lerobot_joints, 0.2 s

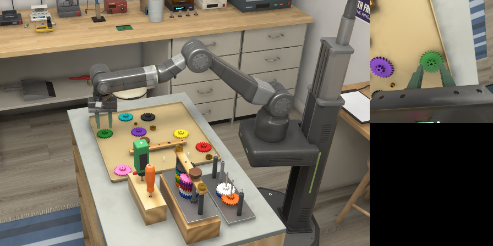R joints -9 65 30 0 86 -80, 761 49 52, 0 0 -100, 100 -1 0, 36. Torso joints 393. Base. Camera 657 1629 1084, -12 -83 -55, -99 12 3
{"j1.pos": -9.0, "j2.pos": 65.1, "j3.pos": 30.1, "j4.pos": 0.0, "j5.pos": 86.1, "j6.pos": -80.3, "grip.pos": 33, "t1.pos": 393.2, "forward.pos": 0.0, "left.pos": 0.0, "turn_left.pos": 0.0}

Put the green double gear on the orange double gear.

{"j1.pos": -9.0, "j2.pos": 64.8, "j3.pos": 31.0, "j4.pos": 0.4, "j5.pos": 85.3, "j6.pos": -82.9, "grip.pos": 33, "t1.pos": 393.2, "forward.pos": 0.0, "left.pos": 0.1, "turn_left.pos": 0.0}
